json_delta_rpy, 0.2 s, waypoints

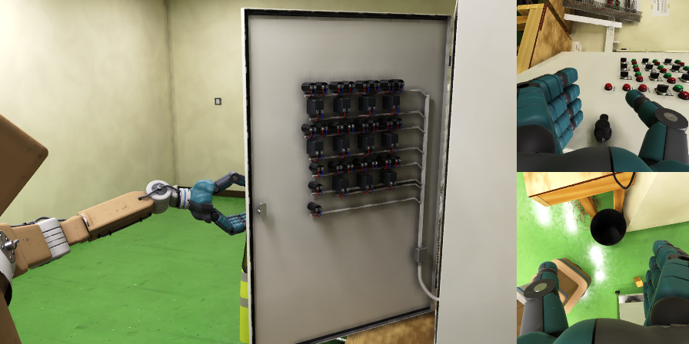R 654 -253 987, 21 31 -93, 58 -81 -14, 156, tips 0 -96 181, 43 93 184, 14 93 184, -14 93 184, -43 93 184. L 701 652 1205, 98 -14 -16, 16 -2 99, 80, tips 0 54 180, 43 -51 183, 14 -51 183, -14 -51 183, -43 -51 183. Camera 155 -636 1600, 40 89 -21, 91 -41 -2

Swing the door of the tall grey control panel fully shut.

{"right": {"position": {"x": 0.8, "y": 0.4, "z": -0.4}, "rotation": {"roll": 0.0, "pitch": 0.1, "yaw": 0.0}}, "left": {"position": {"x": 0.7, "y": -20.7, "z": -3.8}, "rotation": {"roll": 0.1, "pitch": 0.0, "yaw": 0.1}, "thumb": {"thumb_x": 0.0, "thumb_y": 0.2, "thumb_z": -0.2}, "index": {"index_x": 0.0, "index_y": -0.1, "index_z": -0.1}, "middle": {"middle_x": 0.0, "middle_y": -0.1, "middle_z": -0.1}, "ring": {"ring_x": 0.0, "ring_y": -0.1, "ring_z": -0.1}, "little": {"little_x": 0.0, "little_y": -0.1, "little_z": -0.1}}}
